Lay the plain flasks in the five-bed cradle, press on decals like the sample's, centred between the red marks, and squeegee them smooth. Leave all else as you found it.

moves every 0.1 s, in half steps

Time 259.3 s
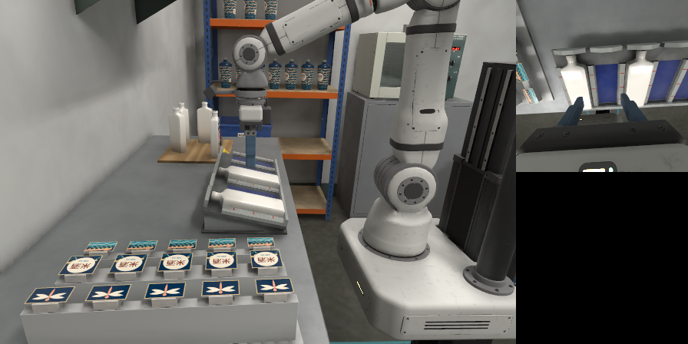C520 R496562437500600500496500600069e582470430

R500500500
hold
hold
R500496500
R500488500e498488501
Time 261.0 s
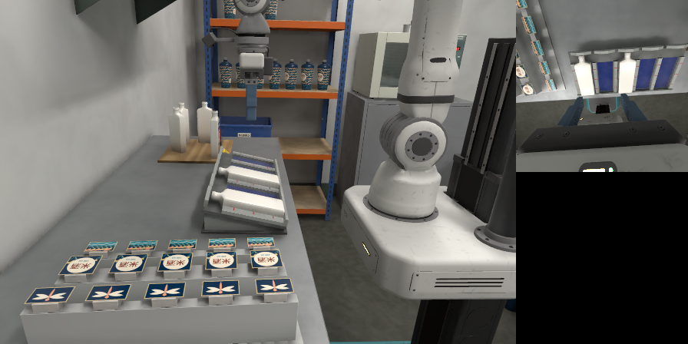C520 R496535437500600500497500600069e583444430

R500458500e500458500
R500460500e498458501
R500458500e500458500
R500460500e500458500
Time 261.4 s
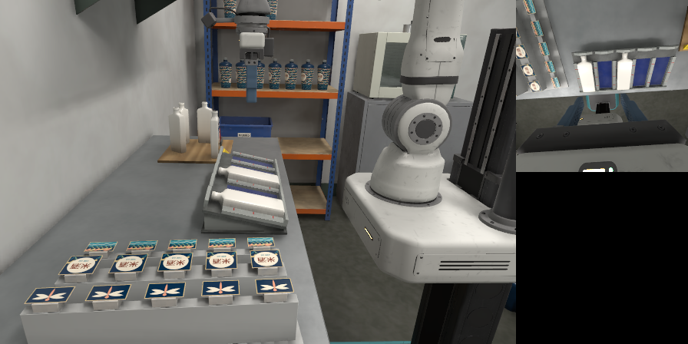C520 R496526437500600500497500600069e583435430

R500466500e496458501
R500480500e496466499
R500492500
hold
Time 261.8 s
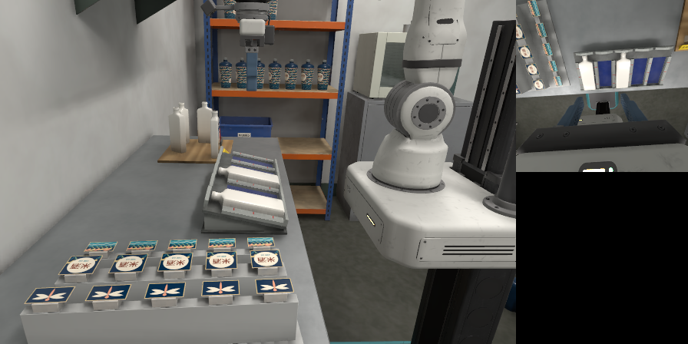C520 R496521437500600500497500600069e582429430

hold
hold
hold
B500500501
B497500508
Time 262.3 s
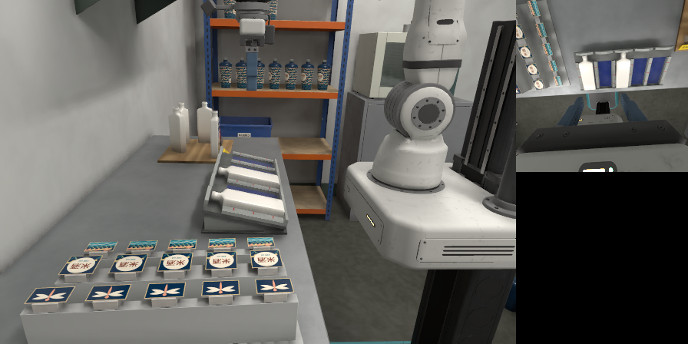C520 R496521437500600500497500600069e582429430

B492500520
B487500536
R504498499 B482500553
B477499568
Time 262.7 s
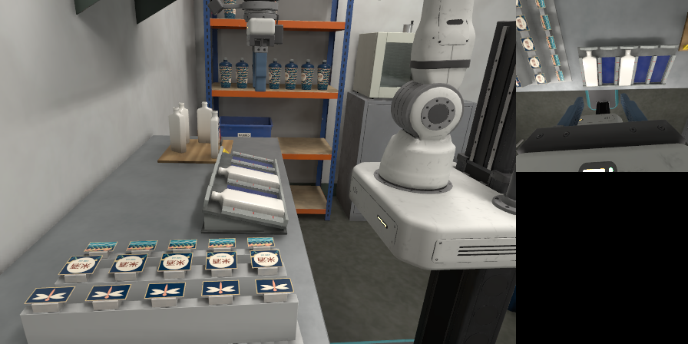C520 R501521432500600500491500600069e587429430

R502500498 B474499583
B472499594
R500500498 B471499605
R500500496500498500500 B469497613
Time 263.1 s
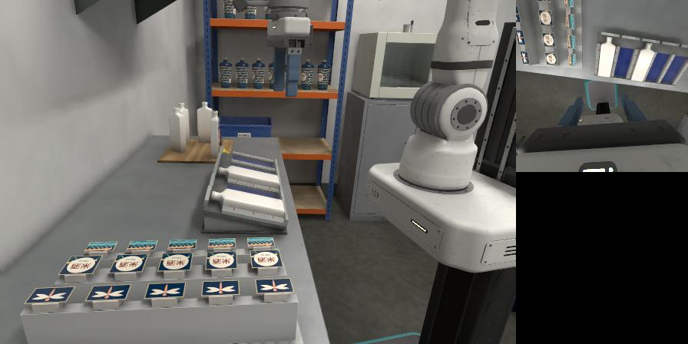C520 R515521416500600500474500597069e600429430

B469498613
B471499613
B473497609
B474495600
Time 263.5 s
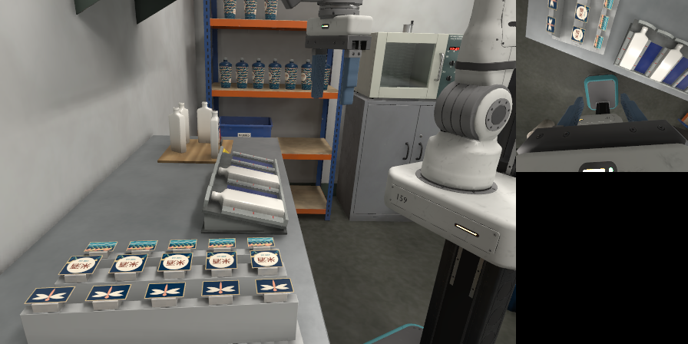C520 R533521398500600501452499588069e613429431

R501498508 B479497586
B484497572
R497502495 B487494553
B492494534
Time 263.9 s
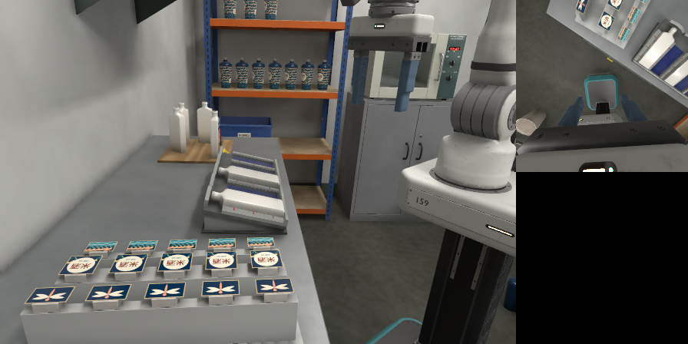C520 R547521387500600501439499579069e621429433

R497500503500502500500 B495495519
B487494510
R499498504 B475494505
B465497492
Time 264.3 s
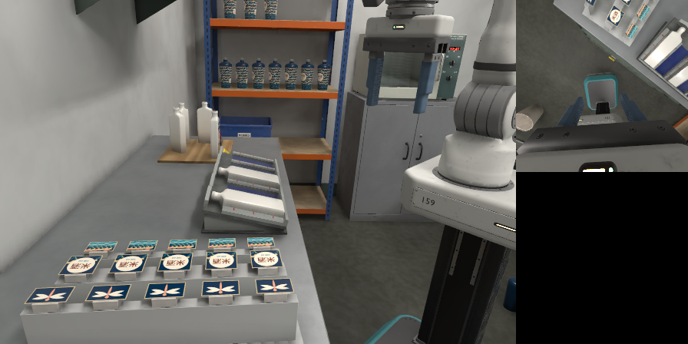C520 R555521387500600501435500576069e626429436

B462498486
B465499486
R497502501 B474499486
B487499486
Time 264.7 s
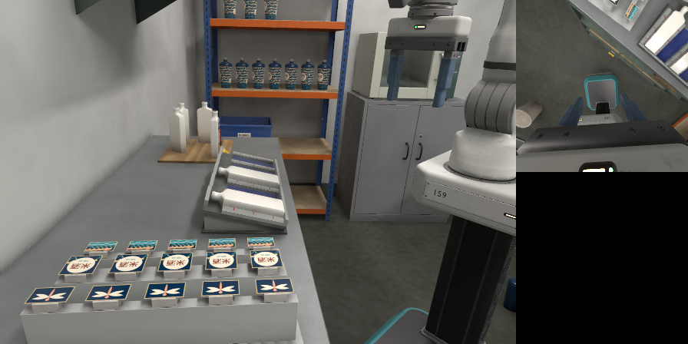C520 R566521397500600500435500576069e636429445

B497499481
B502500474
B504500464
B505499451
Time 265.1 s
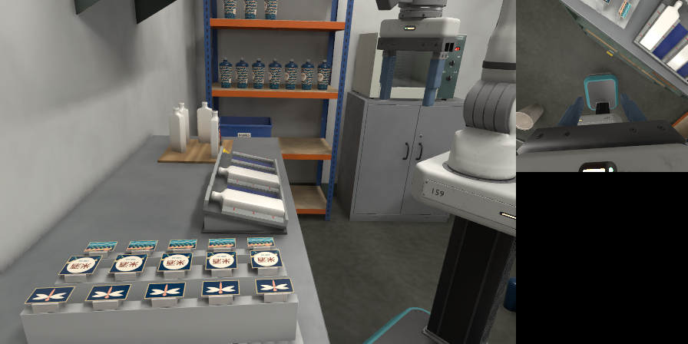C520 R563521400500600501438500578069e635429446

R497500501 B507499437
B509499424
R499500502 B510499414
B510498404
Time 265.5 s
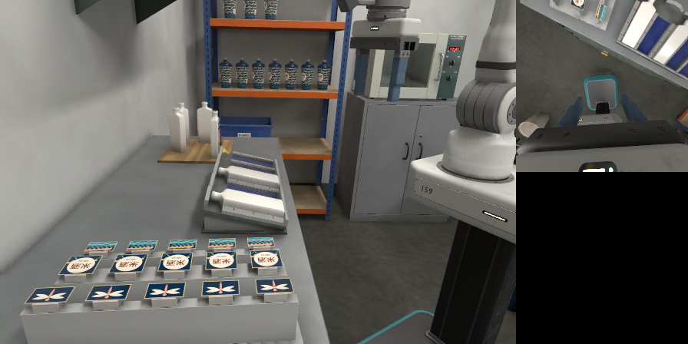C520 R552521412500600501451500587069e631429446

B510498397
B510497394
B511496395
B510496401
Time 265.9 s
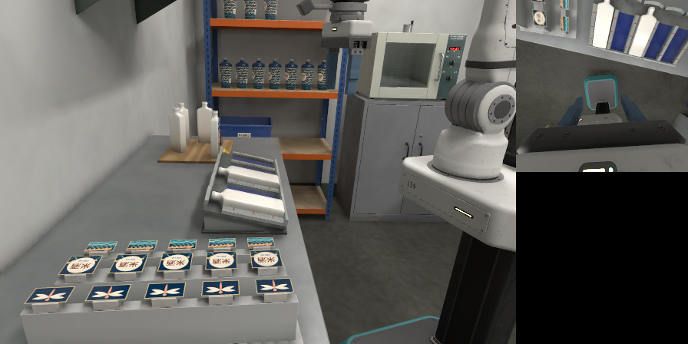C520 R540521433500600500472500596069e625429447

B507496406
B507494417
B506492432
B503493443
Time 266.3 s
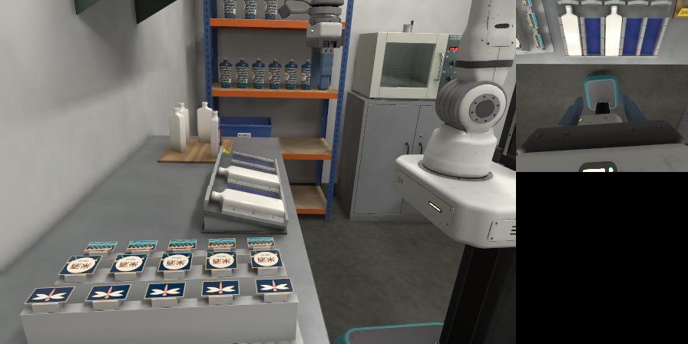C520 R534521452500600500492500600069e620429449

B501492455
B500490472
R496502501 B502490484
B509490490
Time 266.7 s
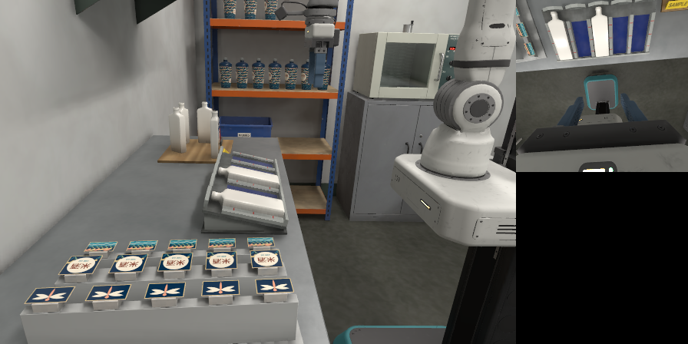C520 R534521459500600500499500600069e619429450

R499500496 B521490497
B531491507
B539493516
B543494518
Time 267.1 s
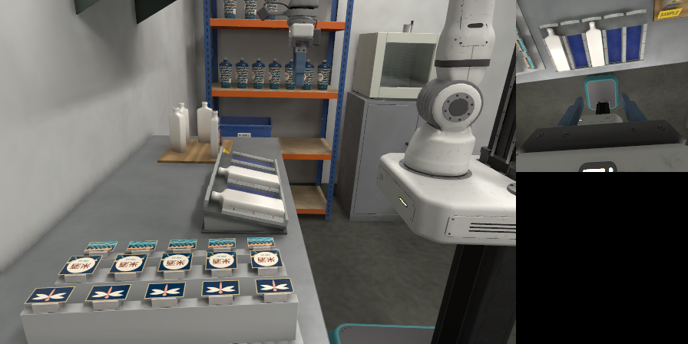C520 R522521463500600500503500600069e607429451

B545495519
B544495519
B539496519
B531496519
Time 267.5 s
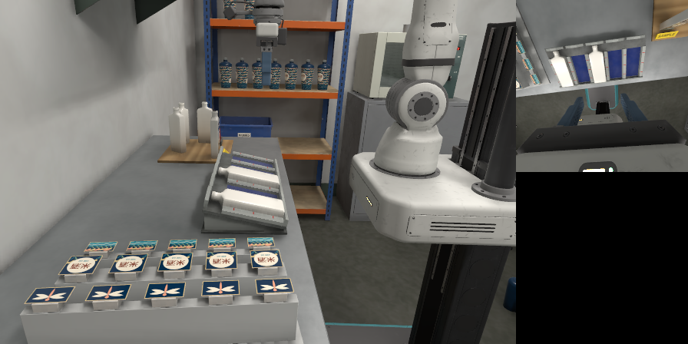C520 R503521463500600500503500600069e588429452

B522496519
B511497519
hold
hold
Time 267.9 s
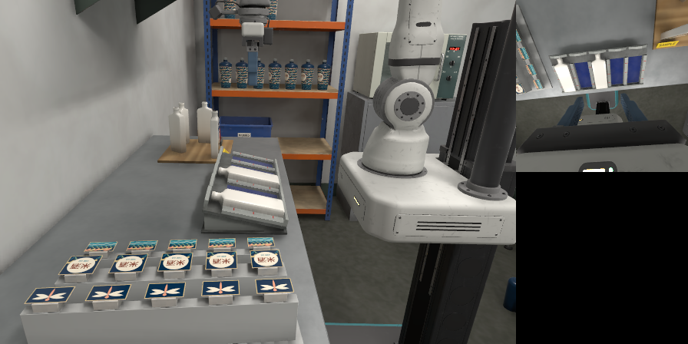C520 R497521462500600500501500600069e583429452

hold
hold
hold
hold
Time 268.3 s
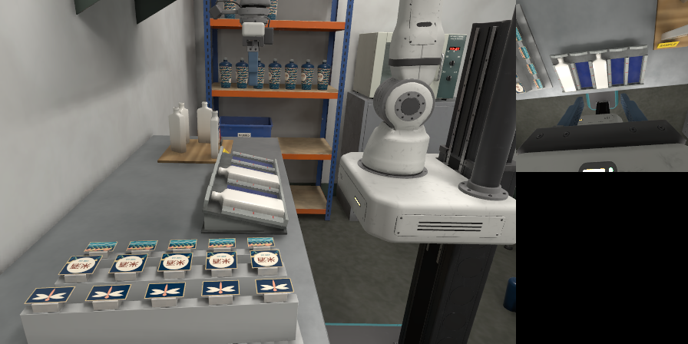C520 R497521461500600500500500600069e583429452

R493500517503506503500 B500500500
R481504538506514506500
R466506565509526510500
R457508587513536513500
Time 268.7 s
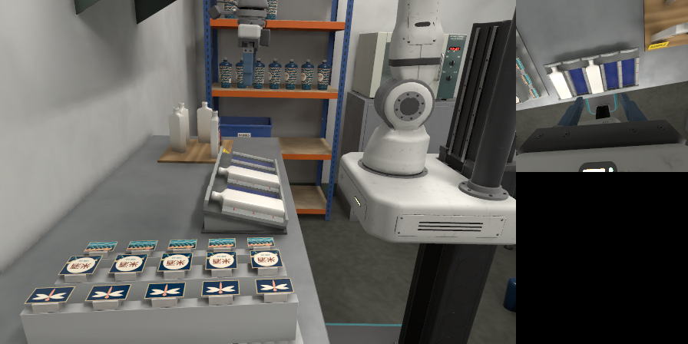C520 R494522469496600505511496599069e580429452

R449510603516540516500
R443510611518544517500
R445510615519546519500
R445510615519546519500
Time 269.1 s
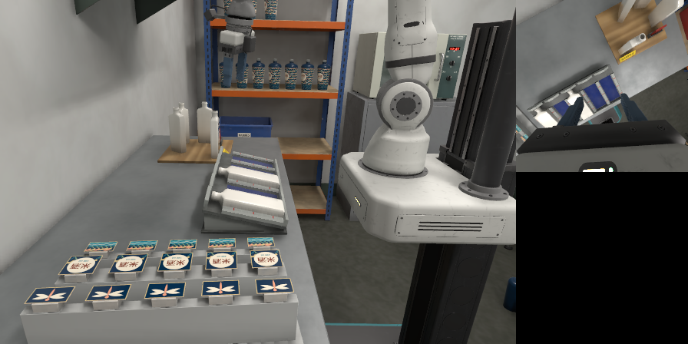C520 R482524492488598519542488590069e570430456

R446510614518544517500
R448512611518542517500
R450520605518542517500
R454528597516540516500
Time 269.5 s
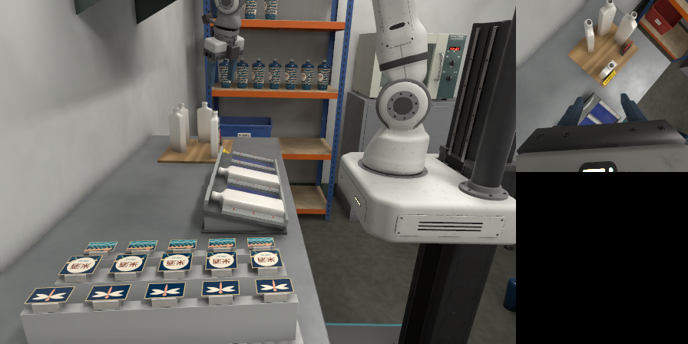C520 R471527515485592535570485570069e557433463

R458534591515536514500
R461538588515534514500
R462540584515532514500
R461542582515532514500
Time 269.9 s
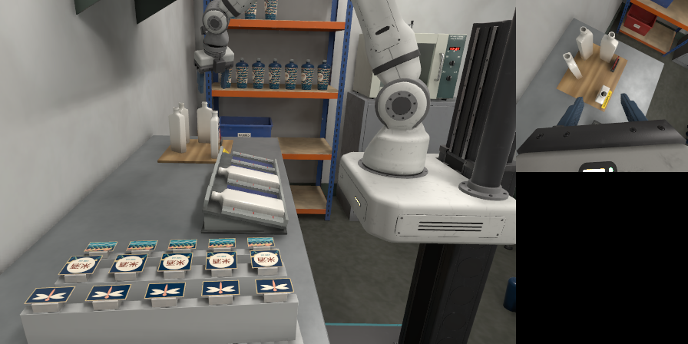C520 R463535534487587548587487548069e543440471

R462542584515534514500
R462542584513534515500
R464540583513532513500
R465540581514532512500
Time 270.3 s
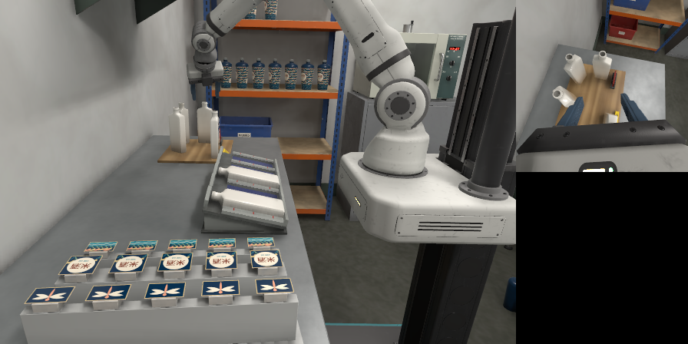C520 R455543552492581558597492524069e530450480

R466538578514532512500
R468536571513530513500
R475526554509522510500
R484516535506514506500
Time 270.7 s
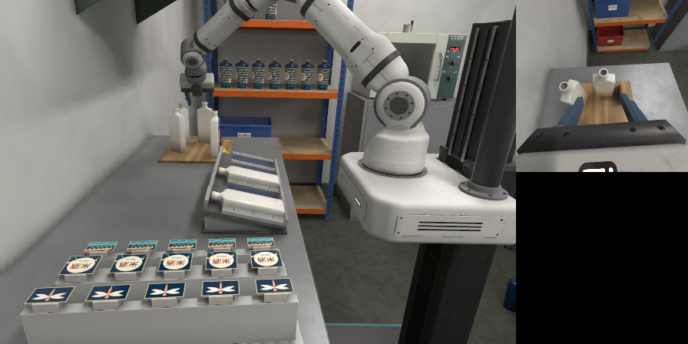C520 R449551567499575566600499503069e519462488

R492506515
R497502505503502501500
hold
hold
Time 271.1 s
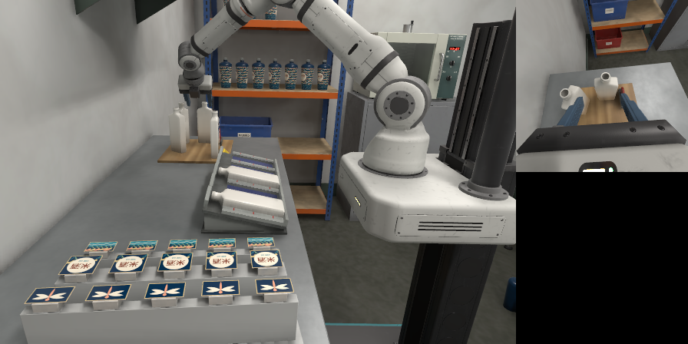C520 R448552569500574567600500500069e518465489

R505510509
R511522522500502500500
R513536534500504500500
R513540540500504500500
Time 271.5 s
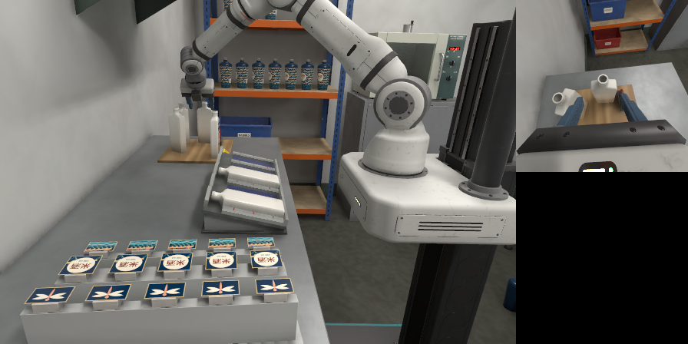C520 R449555572501574567600500499069e517467492

R510540537
R504532530
R500522521
R501514510
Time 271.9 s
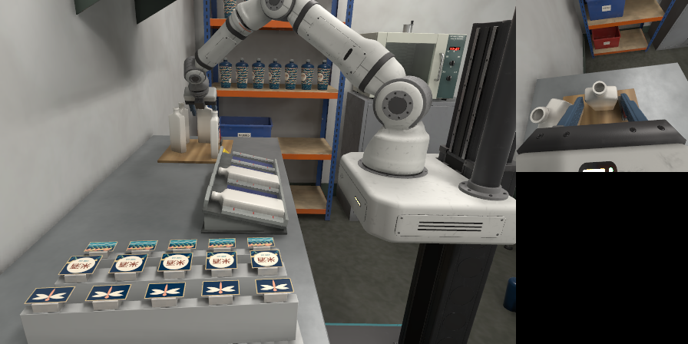C520 R450563580502574567600500497069e515473497

R501504504
hold
R500498500500500500460
R500500500500500500460
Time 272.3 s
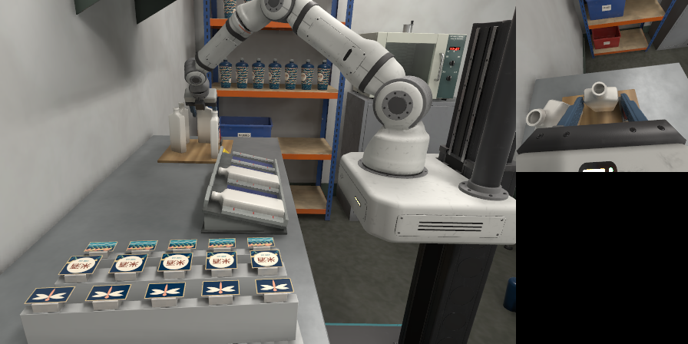C520 R451564581502574567600500497064e515473497

R500500500500500500460
R500500500500500500460
R500500500500500500490
R500500500500500500490
R500500500500500500490
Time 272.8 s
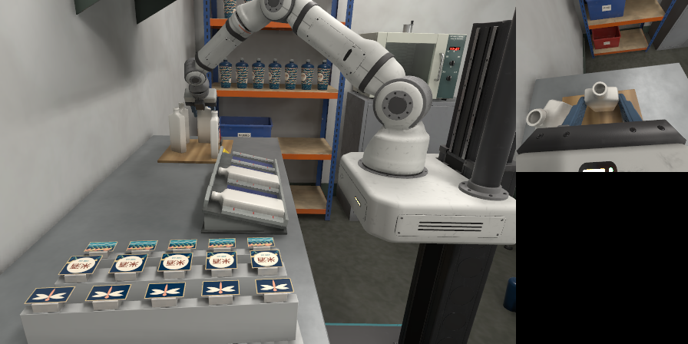C520 R450564581502574567600500497058e515473497

hold
hold
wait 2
R500490500
R500478500
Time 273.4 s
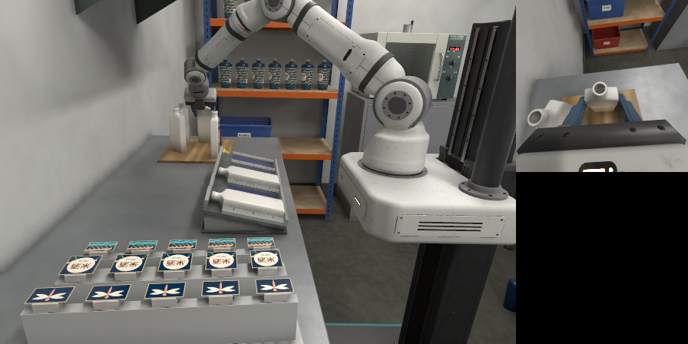C520 R450563581502574567600499497058e515473497

R501454502
R502434499
R507420496497498499500
R514418491494494496500
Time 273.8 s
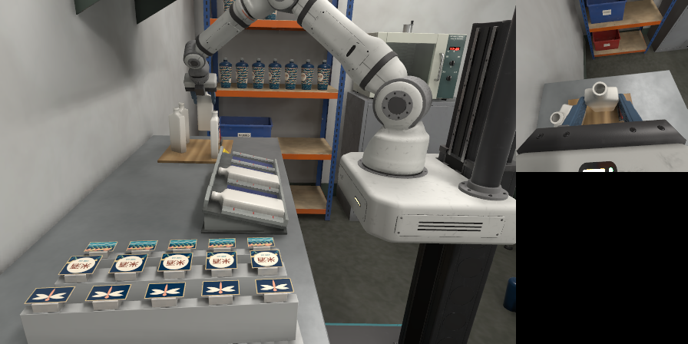C520 R451549580502575566600499499058e519467495

R531436486489486491500
R549462476484478482500
R565482466477472476500
R573496460472466473500
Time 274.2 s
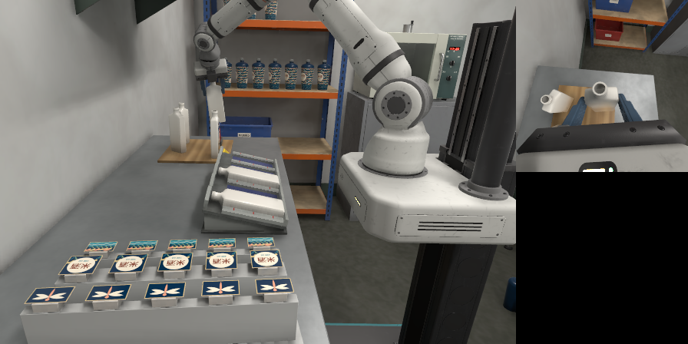C520 R462542574502584555597486517058e528457492

R576502455472464473500
R573506447472464471500
R565512433471464469500
R556516421469464470500
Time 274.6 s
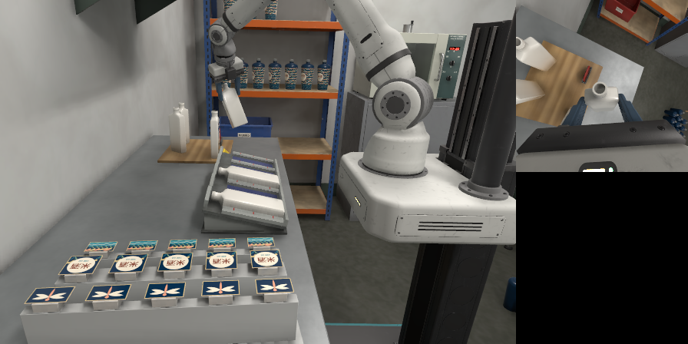C520 R477544561508592537584474547058e537449489

R549518411470464472500
R545522404472464471500
R541522400471464469500
R539522399471464469500
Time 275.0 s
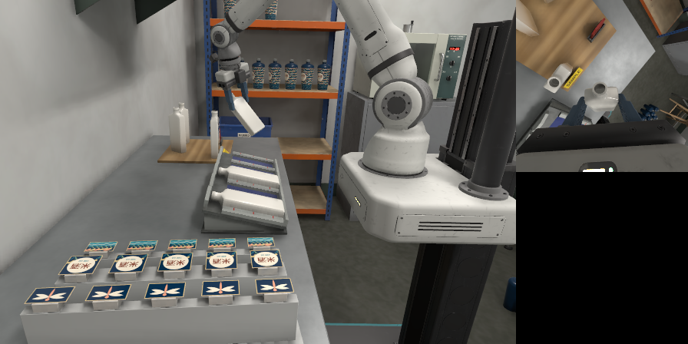C520 R486549541520596521562471573058e539446483

R537522400469464470500
R533524401469464470500
R522528400471464469500
R510532400471464469500
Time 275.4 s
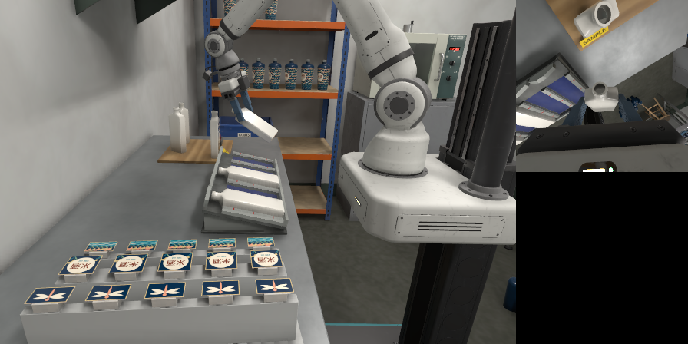C520 R492554520537593508534479592058e537445479

R502536401471466469500
R496538409472466471500
R493542425476470476500
R490544444479476481500
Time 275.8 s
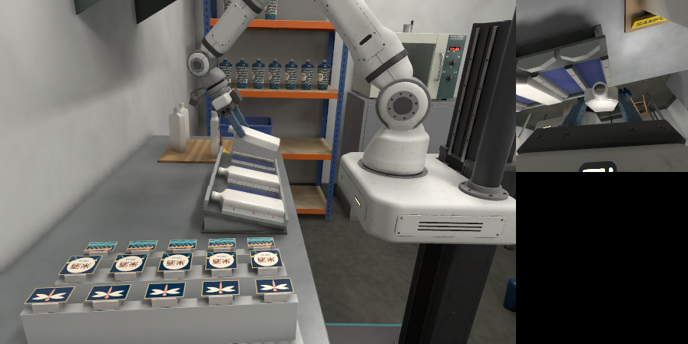C520 R491563502553585502508493599058e526452475

R491548467485482486500
R492546488490488489500
R493536498494492494500
R496524499497496497500
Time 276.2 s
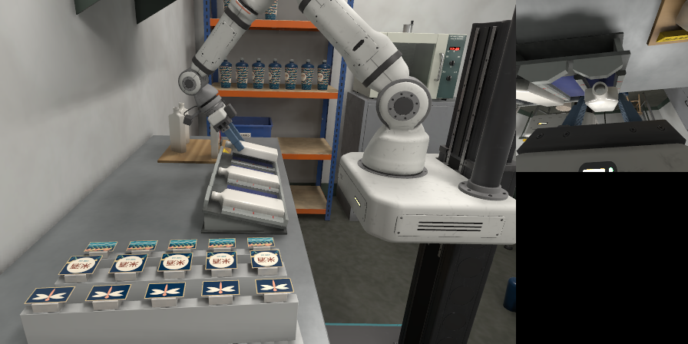C520 R489572499558581500499500600058e517459476

hold
R500502500
hold
R502498499499500498500
hold
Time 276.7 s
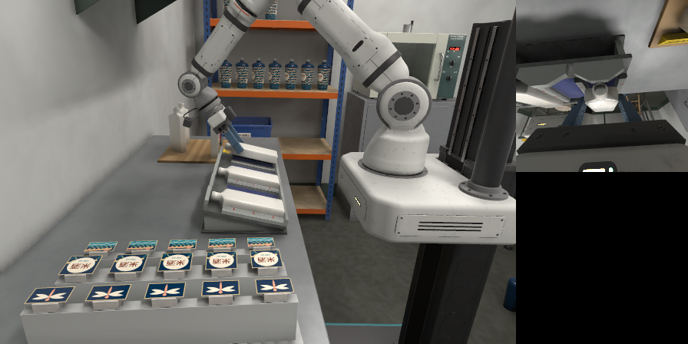C520 R489573499559581500499500600058e516460476

R500498500
hold
R496500501
R494504502
R494506502
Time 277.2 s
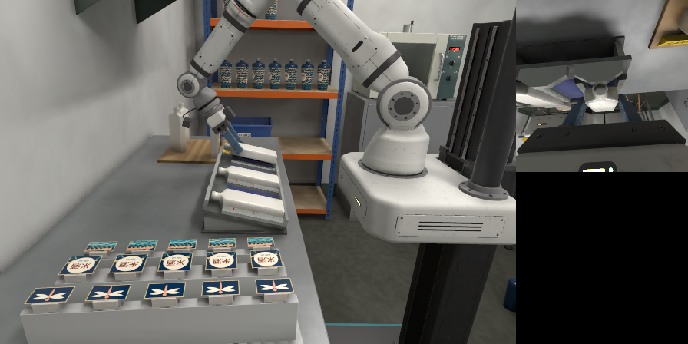C520 R488573499559581500499500600058e515461476

R498508501
R500508500
R500508500
R498508501
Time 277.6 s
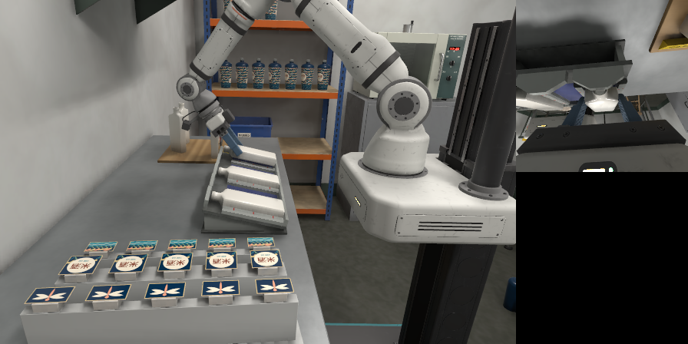C520 R488575499559581500499500600058e514462476

R500508500
R499508498
R499508498
R500510500
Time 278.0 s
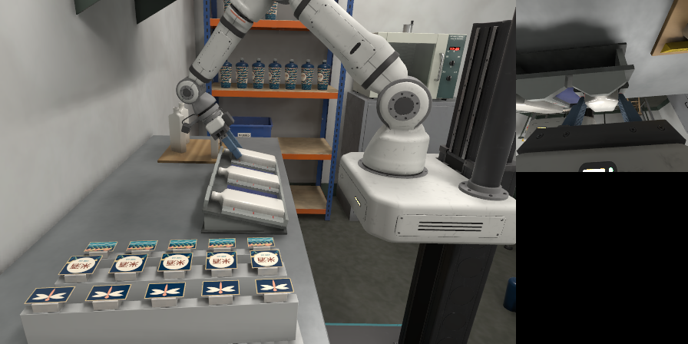C520 R488577499559581500499500600058e513464477

R500508500
R500504500
R500498500
hold
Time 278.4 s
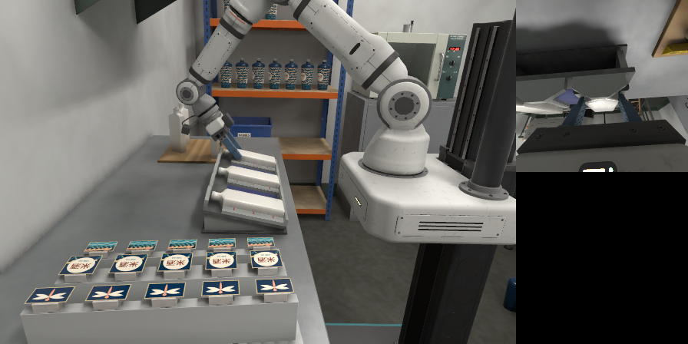C520 R488578499559581500499501600058e513464477

hold
hold
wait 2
R500500500498500501510
R500500500498500501508
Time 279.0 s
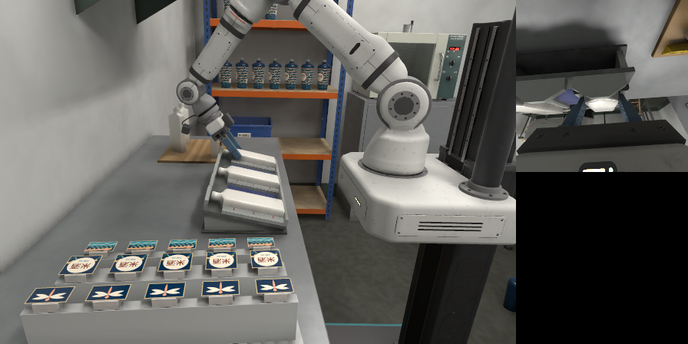C520 R488578499559581500499501600058e513464477

hold
R501500502502498499500
hold
R502500499500500500500
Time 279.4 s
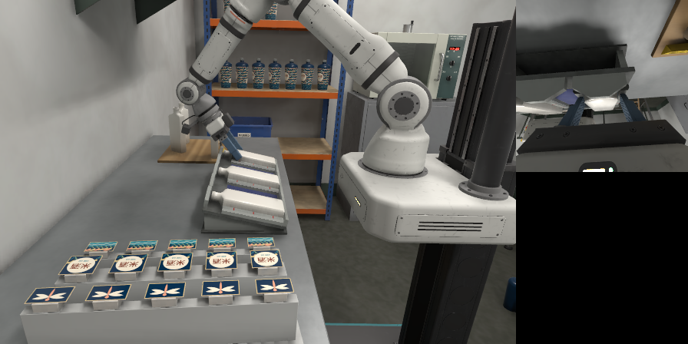C520 R488578499559581501498500600066e513464477

R502494499
R503486501
R503468503499500503503
R504448505499498503500
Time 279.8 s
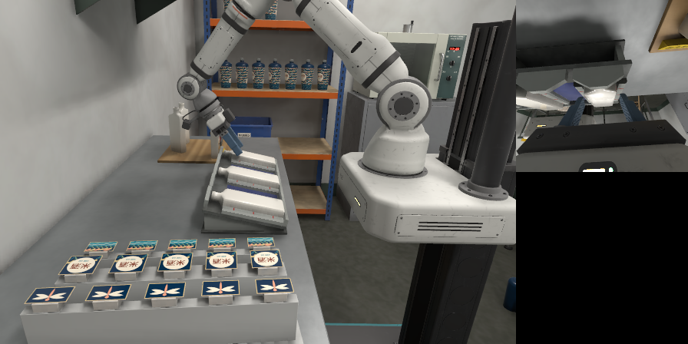C520 R488573500558582500498501600067e515462476

R497430511496494506500
R487416519493488511500
R477404526492486515500
R471400533492484520500
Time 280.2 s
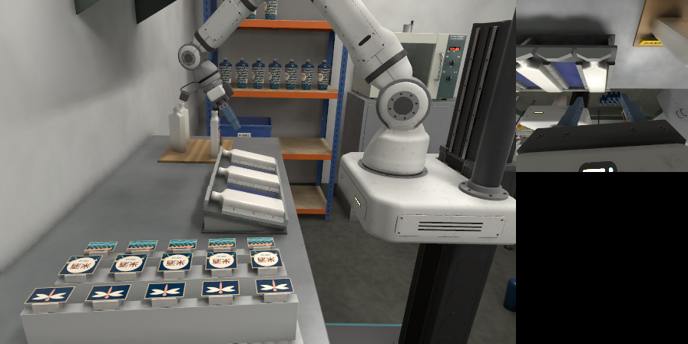C520 R485554504550586501489505599069e524453475

R462412539488480523500
R453432549487476525500
R441456563484474528500
R428480576483472531500
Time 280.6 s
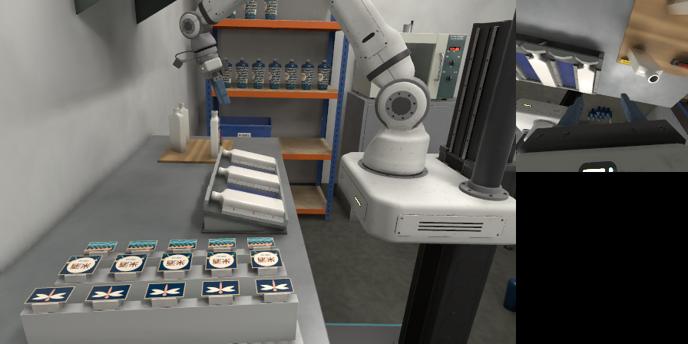C520 R474541516532595498470512595069e531449477

R422496584481470533500
R418502585482468535500
R418502585481468538500
R418502585481470538500
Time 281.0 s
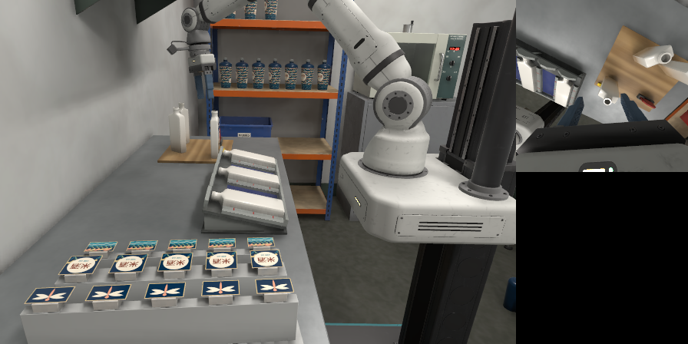C520 R456541534508599489445513583069e526457489

R420508583481470538500
R422514578483468537500
R430522569483468537500
R439530559482472535500
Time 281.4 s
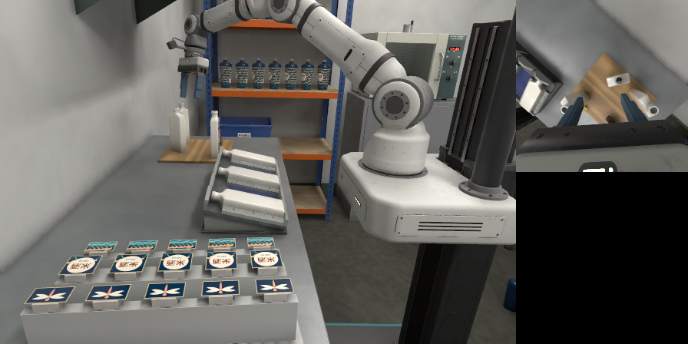C520 R441544550486596475425506566069e520473504

R453530544484476528500
R469524529490482520500
R483516514494490513500
R493506504
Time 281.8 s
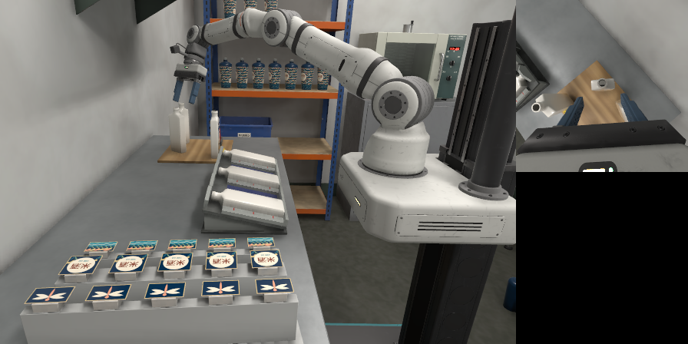C520 R435548556477591466418500557069e516488513

hold
hold
hold
R496512495
R493528490
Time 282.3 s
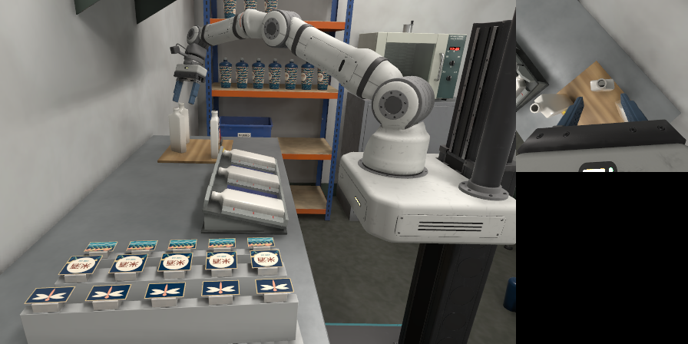C520 R435549556477591466418500557069e516489513

R489546485
R486554483
R486550483
R491540486
